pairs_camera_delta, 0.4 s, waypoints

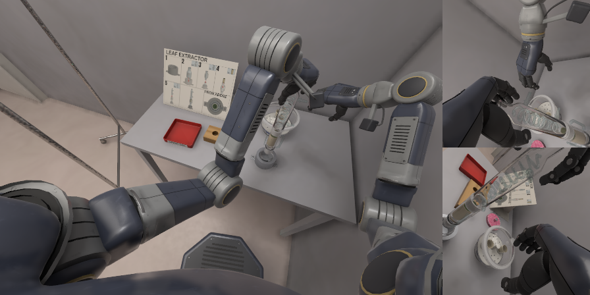R 353 -123 583, 12 26 96, -76 -59 26, 60, tips 15 9 125, 21 85 125, 4 84 126, -12 85 121, -28 87 109. L 207 -152 483, 8 27 96, -85 53 -8, 58, tips 15 -10 124, 21 -83 126, 4 -84 125, -12 -84 122, -27 -86 109. Base. Camera 705, 0 -56 -83

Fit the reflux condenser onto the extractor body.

R: position x=+28 y=-6 z=+3 rotation rx=+0.1 ry=+0.0 rz=+0.0 grip=+1 thumb thumb_x=+0 thumb_y=+0 thumb_z=+0 index index_x=+0 index_y=+0 index_z=+1 middle middle_x=+0 middle_y=+0 middle_z=+0 ring ring_x=+0 ring_y=+0 ring_z=+0 little little_x=+0 little_y=+0 little_z=+0 | L: position x=+0 y=-35 z=-52 rotation rx=+0.0 ry=+0.0 rz=+0.1 grip=+1 thumb thumb_x=+0 thumb_y=+0 thumb_z=+0 index index_x=+0 index_y=+0 index_z=+0 middle middle_x=+0 middle_y=+0 middle_z=+0 ring ring_x=+0 ring_y=+0 ring_z=+0 little little_x=+0 little_y=+0 little_z=+0 | base forward=+0 left=+0 turn_left=+0.0
